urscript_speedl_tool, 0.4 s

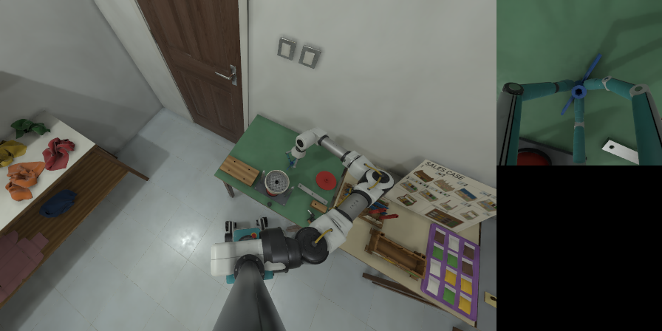R 296 1039 465, 0 100 0, 79 0 -62, 16, tips 0 -14 198, 12 7 198, -14 8 199. Base. Camera 1078, 0 92 39, 100 1 0

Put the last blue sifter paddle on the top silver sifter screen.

speedl(in_tool([-0.065, 0.000, -0.178, -0.01, 0.00, -0.26]), a=5)
rq_move(224)
set_thumb([0.000, 0.014, -0.007])
set_index([-0.015, -0.008, -0.008])
set_middle([0.021, -0.012, -0.013])
set_base([0.000, 0.000, 0.000])
